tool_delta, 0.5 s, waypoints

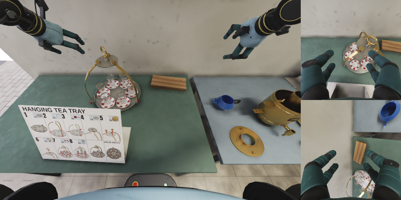R 328 226 452, 0 77 64, 0 64 -77, 68, tips 19 -42 131, 19 42 131, -19 40 131, -19 -40 131. L -330 227 451, -1 77 64, 100 0 1, 79, tips 18 48 131, 19 -48 131, -19 -48 131, -19 48 131. Base. Head 0 52. Camera 638, 0 79 61, 100 0 0

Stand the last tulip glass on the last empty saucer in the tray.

done
